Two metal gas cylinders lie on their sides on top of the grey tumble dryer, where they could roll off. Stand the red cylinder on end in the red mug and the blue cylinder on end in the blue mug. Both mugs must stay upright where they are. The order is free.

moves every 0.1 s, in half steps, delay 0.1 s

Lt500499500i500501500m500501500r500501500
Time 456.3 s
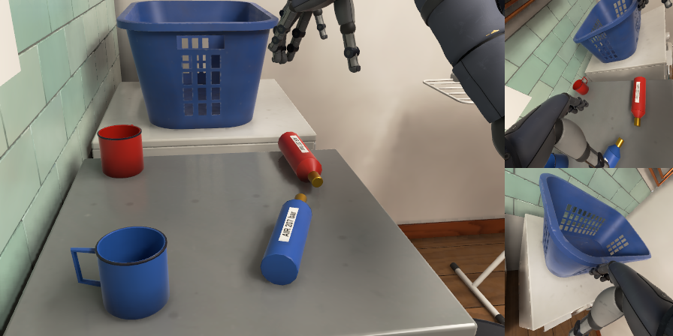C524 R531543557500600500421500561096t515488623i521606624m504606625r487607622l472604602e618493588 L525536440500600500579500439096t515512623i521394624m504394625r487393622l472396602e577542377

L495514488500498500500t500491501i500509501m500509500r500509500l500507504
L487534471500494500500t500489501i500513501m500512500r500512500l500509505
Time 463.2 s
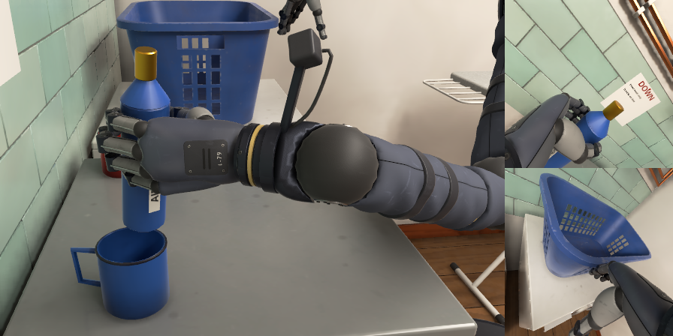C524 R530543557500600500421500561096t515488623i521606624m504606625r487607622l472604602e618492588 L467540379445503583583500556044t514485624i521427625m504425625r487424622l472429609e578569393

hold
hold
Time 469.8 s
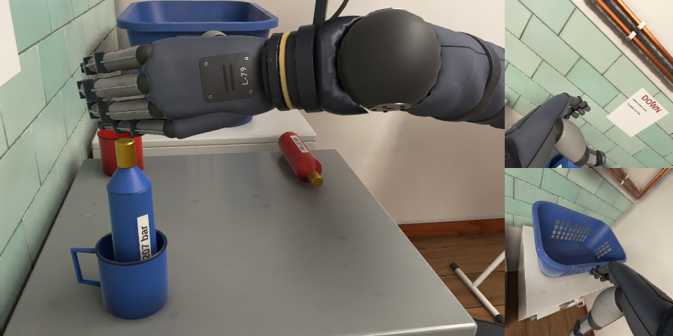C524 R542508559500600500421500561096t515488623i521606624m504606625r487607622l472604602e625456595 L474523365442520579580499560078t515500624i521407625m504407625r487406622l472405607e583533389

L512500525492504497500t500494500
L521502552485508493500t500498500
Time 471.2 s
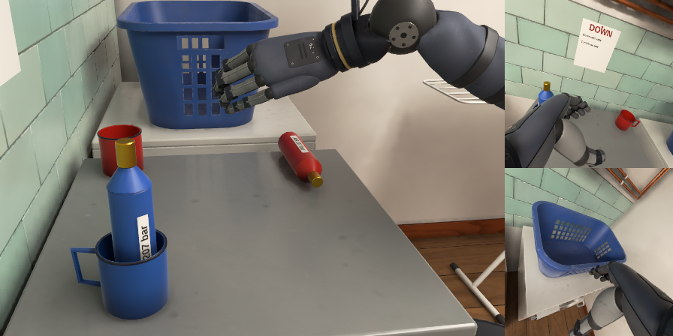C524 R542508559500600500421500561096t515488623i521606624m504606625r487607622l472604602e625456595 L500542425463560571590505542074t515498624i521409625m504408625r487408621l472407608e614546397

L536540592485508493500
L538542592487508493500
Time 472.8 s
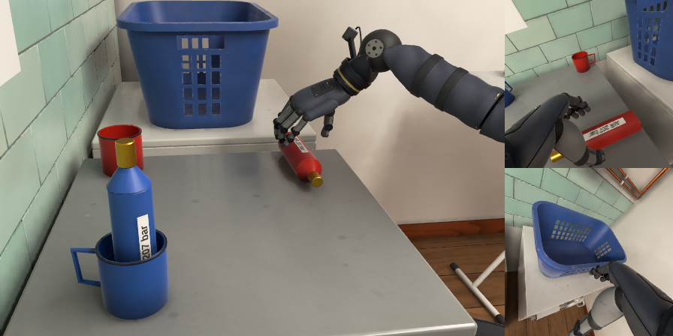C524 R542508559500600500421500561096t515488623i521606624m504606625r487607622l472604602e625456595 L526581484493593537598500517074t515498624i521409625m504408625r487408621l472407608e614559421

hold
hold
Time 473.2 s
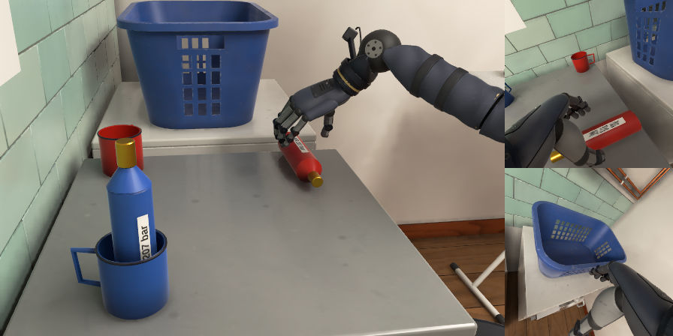C524 R542508559500600500421500561096t515488623i521606624m504606625r487607622l472604602e625456595 L526582484493593537599500517074t515498624i521409625m504408625r487408621l472407608e614559420

L500550498
L500546500t500495500i500504500m500504500r500504500l500508502
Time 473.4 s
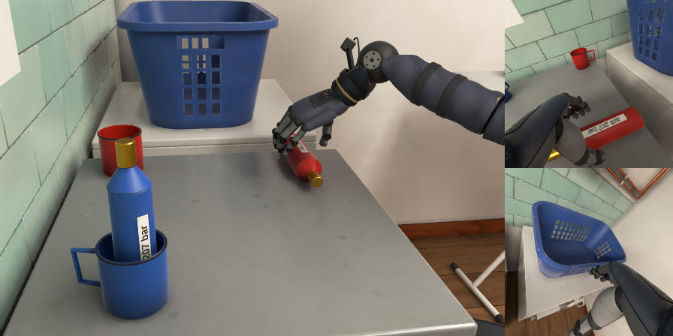C524 R542508559500600500421500561096t515488623i521606624m504606625r487607622l472604602e625456595 L525588484493593537598500517074t515498624i521409625m504408625r487408621l472407608e615559421

L500536500t500494500i500505500m500505500r500505500l500509502e503498494
L500524500i500505500m500505500r500505500l500508501e495496486
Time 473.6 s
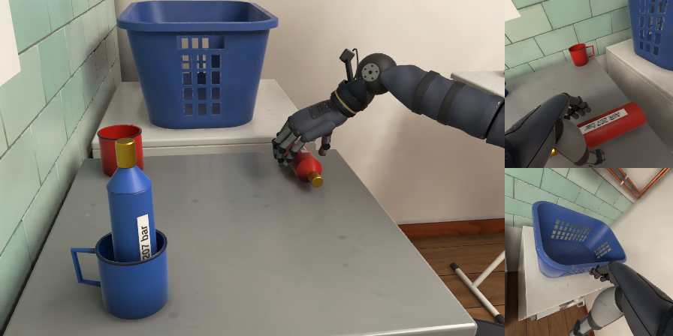C524 R542508559500600500421500561096t515488623i521606624m504606625r487607622l472604602e625456595 L525593484494593537598500517070t515495624i521411625m504410625r487410621l472411609e617559421

L500512498t500495500i500505500m500505500r500505500l500505500e495498490
Lt500495500i500505500m500505500r500505500l500504500
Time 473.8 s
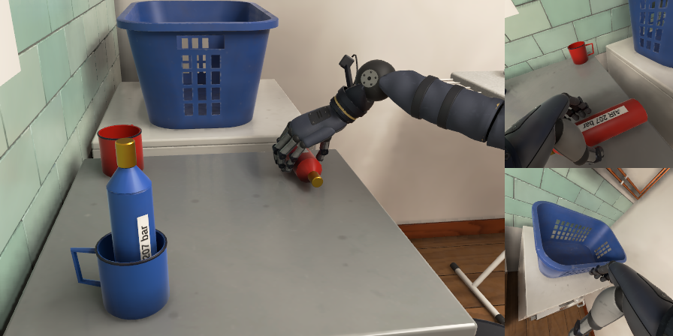C524 R542508559500600500421500561096t515488623i521606624m504606625r487607622l472604602e625456595 L525595484493593537598500517063t515492624i521414625m504414625r487413621l472416609e616559420

L502500500t500495500i500505500m500505500r500505500l500504500
Lt500496500i500505500m500505500r500505500l500504500
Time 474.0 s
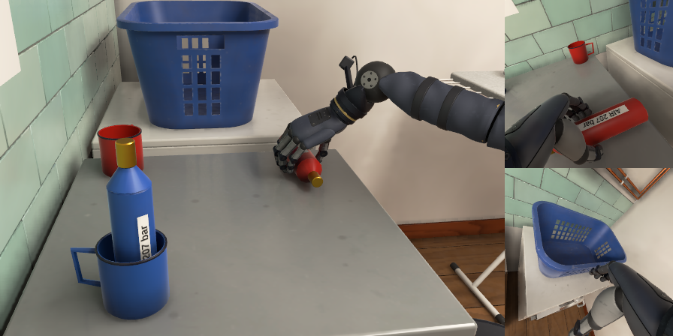C524 R542508559500600500421500561096t515488623i521606624m504606625r487607622l472604602e625456595 L525595484493593537598500517057t515489624i521417625m504417625r487416621l472419609e616559419

Lt500496500i500505500m500505500r500505500l500504500
Lt500496500i500505500m500505500r500505500l500504500
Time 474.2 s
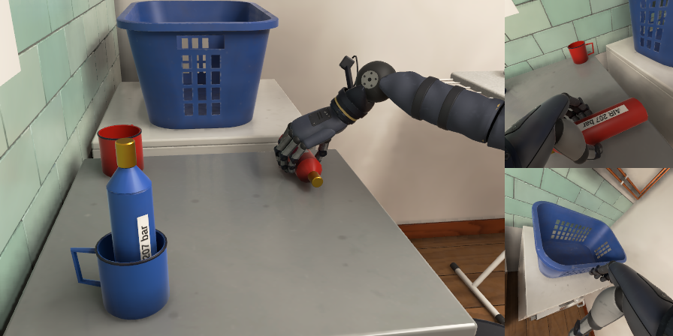C524 R542508559500600500421500561096t515488623i521606624m504606625r487607622l472604602e625456595 L526595484493593537598500517052t515487624i521420625m504420625r487419621l472421609e616559419

Lt500501500i500505500m500505500r500505500l500505500
Lt500499500i500501500m499500500r500506500l500499500
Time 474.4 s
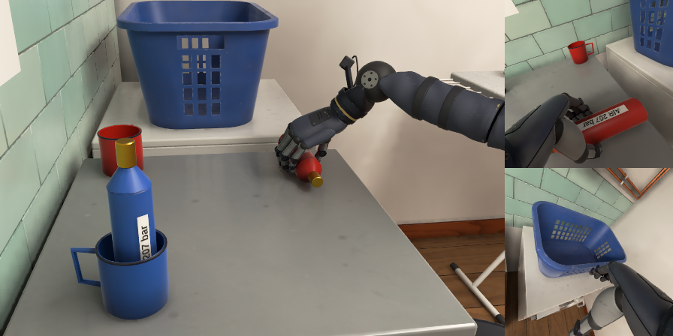C524 R542508559500600500421500561096t515488623i521606624m504606625r487607622l472604602e625456595 L526595484493593537598500517049t515486624i521422626m504422625r487422622l472423609e616559419

Lt501486498i500506499m500502499l501500500
Lt502472495i500511498m500504499r500503500l500501500
Lt503465491i499516497m501508498r501504499l500501500
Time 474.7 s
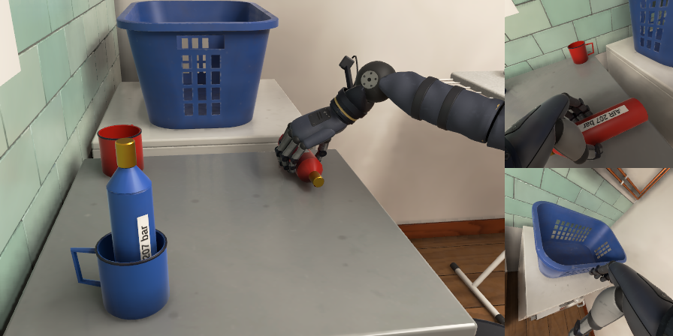C524 R542508559500600500421500561096t515488623i521606624m504606625r487607622l472604602e625456595 L526595484493593537598500517048t515487624i521424625m504423625r487425622l473423609e616559419

Lr501505499
Lt502466491i499518496m500510498l500501500
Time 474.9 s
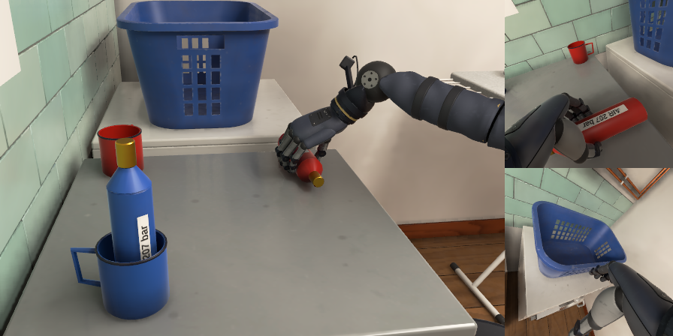C524 R542508559500600500421500561096t515488623i521606624m504606625r487607622l472604602e625456595 L526595484493593537598500517046t515484624i521424625m504423625r487424622l473424609e616559419

hold
L498498502
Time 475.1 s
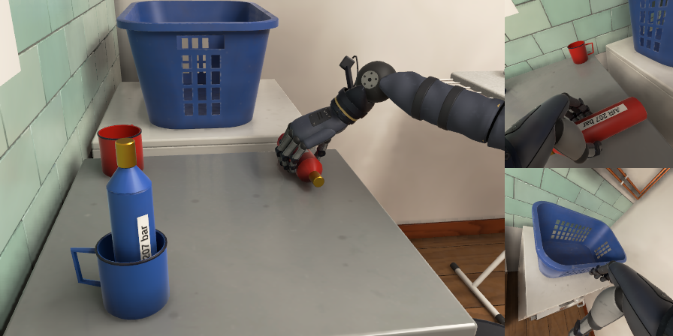C524 R542508559500600500421500561096t515488623i521606624m504606625r487607622l472604602e625456595 L526595484493593537599500517045t516484624i521424625m504423625r488424622l473424609e616559419

L492492503492506497500i500518496
L485482507482512496500
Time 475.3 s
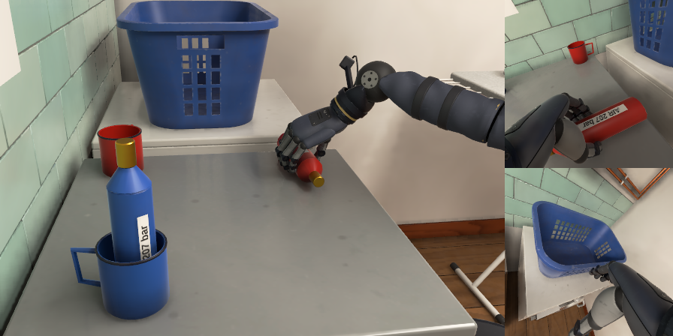C524 R542508559500600500421500561096t515488623i521606624m504606625r487607622l472604602e625456595 L526595484493593537599500517045t515484624i520424625m503424625r488424622l473424609e616559419

L481472510476516498500
L481464514472520497500
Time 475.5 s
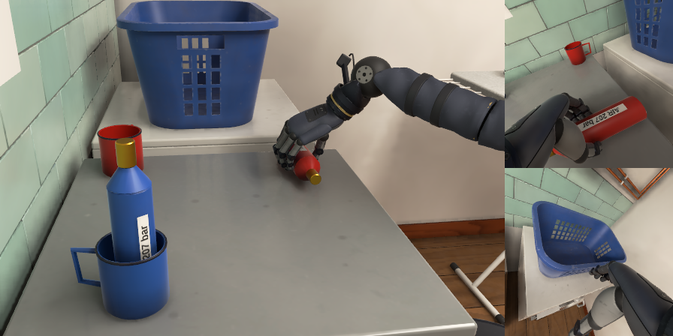C524 R542508559500600500421500561096t515488623i521606624m504606625r487607622l472604602e625456595 L524594484496595531599500513045t515484624i521424625m503424625r488424622l473424609e611559419

L480456516470520499500
L480454518470520499500
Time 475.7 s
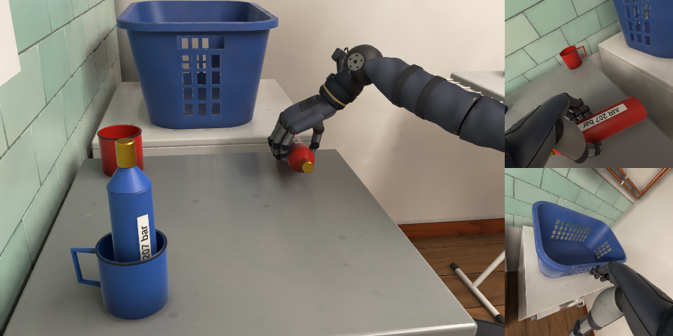C524 R542508559500600500421500561096t515488623i521606624m504606625r487607622l472604602e625456595 L522590485499598521600500505045t516484624i521424625m503424625r488424622l473424609e604559420

L482454520470522501500
L482456522470522501500
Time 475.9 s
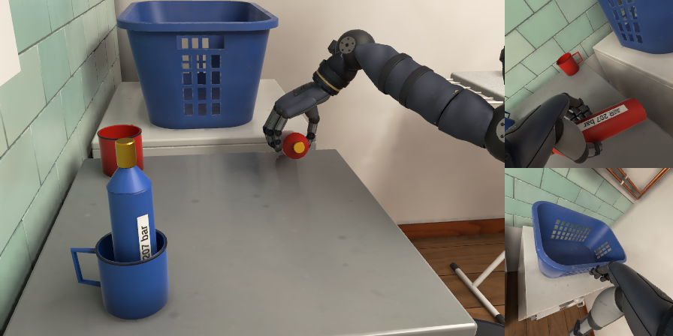C524 R542508559500600500421500561096t515488623i521606624m504606625r487607622l472604602e625456595 L520586487500600509600500498045t516484624i521424625m503424625r488424622l473424609e596559422

L482456522470520503500
L480454524469520505500t500466490r500505499l501501500
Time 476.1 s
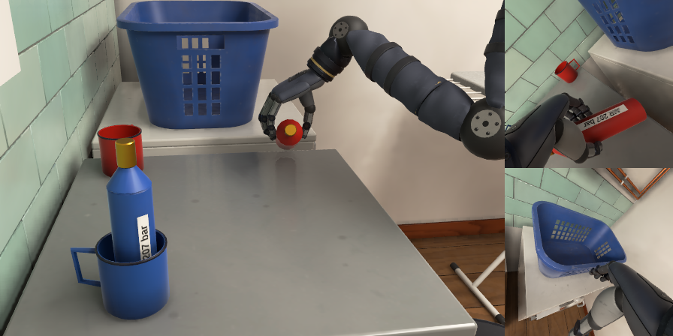C524 R542508559500600500421500561096t515488623i521606624m504606625r487607622l472604602e625456595 L518581489500600497599500489045t516484624i521424625m503424625r488424622l473424609e588558425

L480454524469520505500
L478456522469520505500
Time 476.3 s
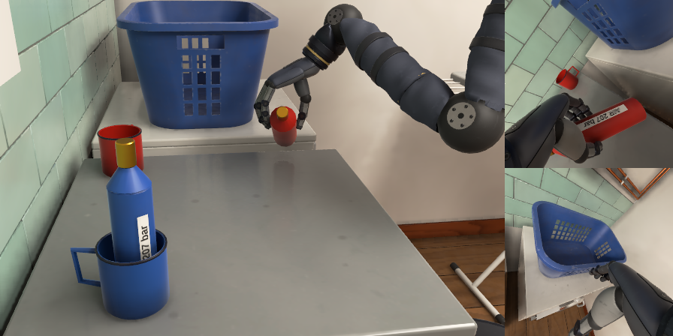C524 R542508559500600500421500561096t515488623i521606624m504606625r487607622l472604602e625456595 L515577491497599485598500482045t516484624i521424625m503424625r488424622l473424609e581556429

L474456522471518507500
L472456522471518509500
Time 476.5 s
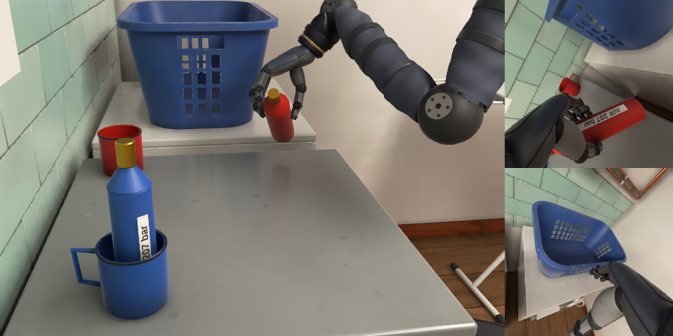C524 R542508559500600500421500561096t515488623i521606624m504606625r487607622l472604602e625456595 L513572493493596473597500474045t516484624i521424625m503424625r487424622l473425609e574554433

L466458519471520511500
L461458515471520511500
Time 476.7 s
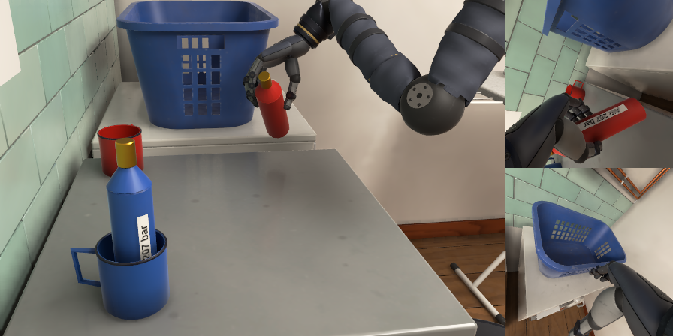C524 R542508559500600500421500561096t515488623i521606624m504606625r487607622l472604602e625456595 L509568495488592463595500468045t516484624i521424625m503424625r487424622l473425609e568552436

L453458512473518512500
L445460507473518514500
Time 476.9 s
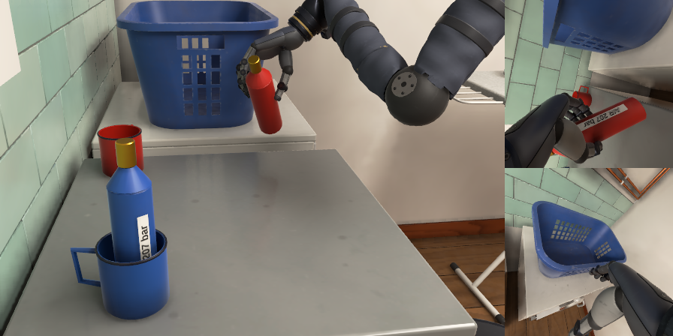C524 R542508559500600500421500561096t515488623i521606624m504606625r487607622l472604602e625456595 L504563496480586454592500461045t516484624i521424625m503424625r487424622l473425609e563549439

L434462502472516516500
L422462497472516518500t499466490
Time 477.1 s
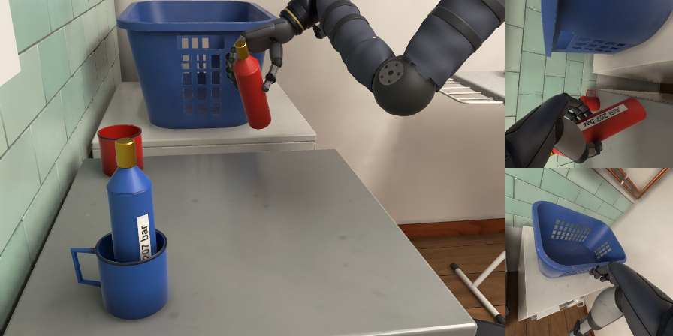C524 R542508559500600500421500561096t515488623i521606624m504606625r487607622l472604602e625456595 L498559497473580446589500454045t516484624i521424625m503424625r487424622l473425609e558545440

L413466490474516516500
L407472484476514516500
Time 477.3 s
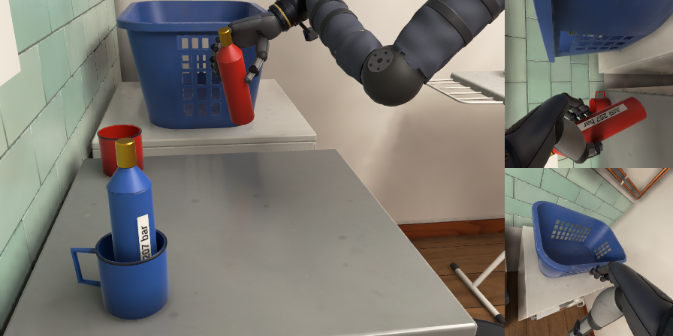C524 R542508559500600500421500561096t515488623i521606624m504606625r487607622l472604602e625456595 L489555496464571440586500449045t516484624i521424625m503424625r488424622l473425609e553542441

L403476481478512516500e466462493
L402480477481512514500
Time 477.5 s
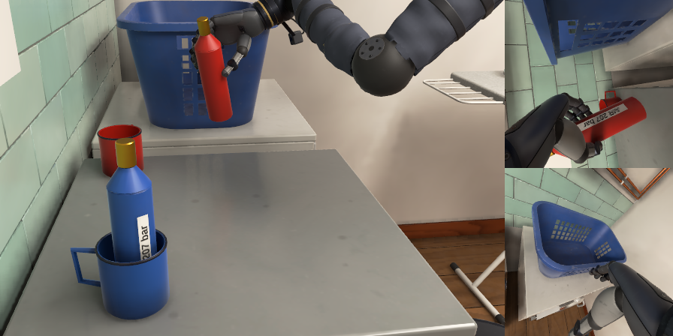C524 R542508559500600500421500561096t515488623i521606624m504606625r487607622l472604602e625456595 L478551495457563435583500445045t516484624i521424625m503424625r488424622l473425609e550538441

L402484475483510513500t498466490
L402490475485510513500
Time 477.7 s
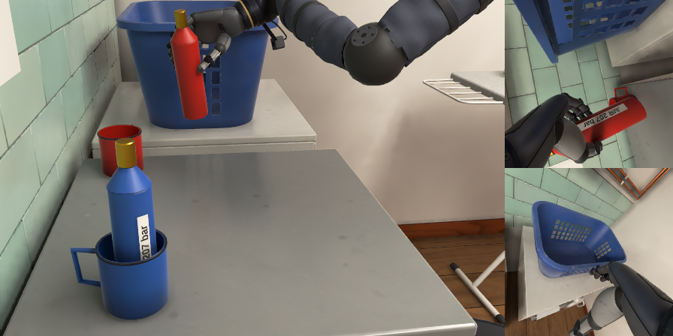C524 R542508559500600500421500561096t515488623i521606624m504606625r487607622l472604602e625456595 L466549492451555432581499441045t516484624i521424625m503424625r488424622l473425609e546533441

L402492473487508513500
L404498471489506513500
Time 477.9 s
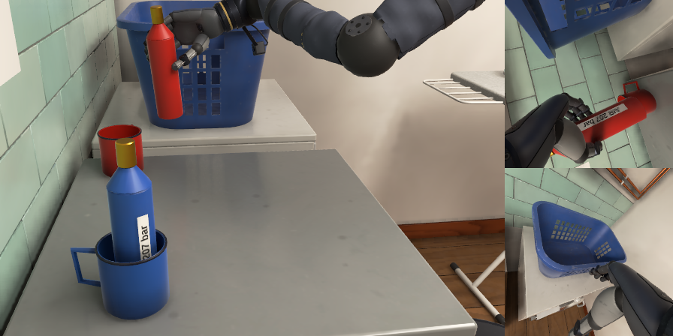C524 R542508559500600500421500561096t515488623i521606624m504606625r487607622l472604602e625456595 L455548489447548430579499439045t516484624i521424625m503424625r487424622l473425609e543530442

L418502477491506511500
L435506482493504507500
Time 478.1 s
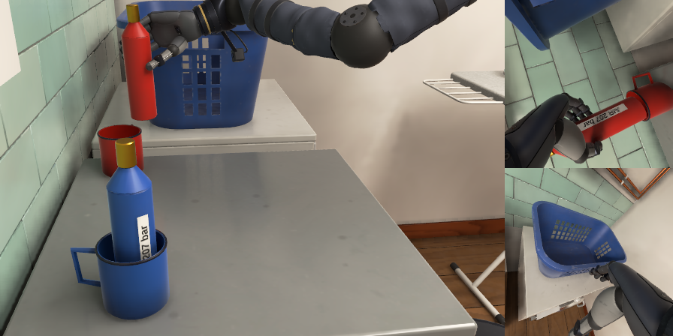C524 R542508559500600500421500561096t515488623i521606624m504606625r487607622l472604602e625456595 L444548486444542429578500438045t516484624i521424625m503424625r487424622l473425609e541528444

L467502491
L494498499500502502500t497466490
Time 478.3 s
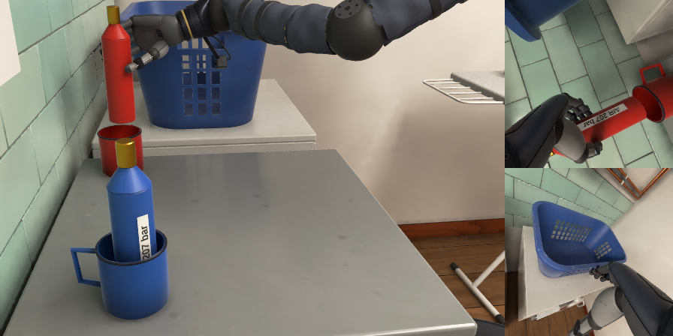C524 R541508559500600500421500561096t515488623i521606624m504606625r487607622l472604602e625456595 L436549484442539428577500437045t516484624i521424625m503424625r488424622l473425609e540525447

L504496502
hold
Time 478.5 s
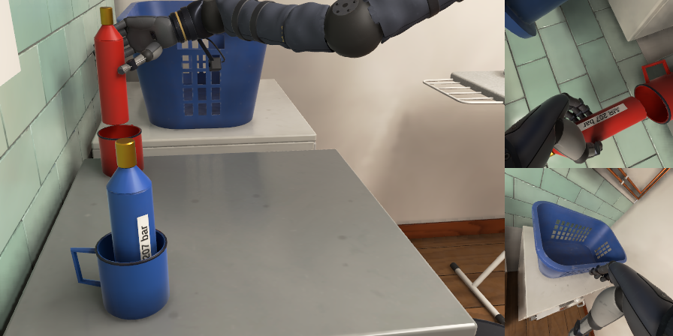C524 R541508559500600500421500561096t515488623i521606624m504606625r487607622l472604602e625456595 L434549483441538429577500436045t516484624i521424625m503424625r487424622l473425609e539525448

L504502500
L504522504498500498500
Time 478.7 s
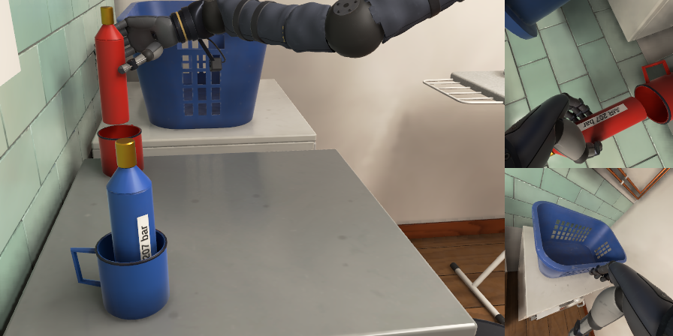C524 R542508559500600500421500561096t515488623i521606624m504606625r487607622l472604602e625456595 L434549483441538429577500436045t515484624i521424625m503424625r487424622l473425609e540525448

L503544506494500495500
L506564505
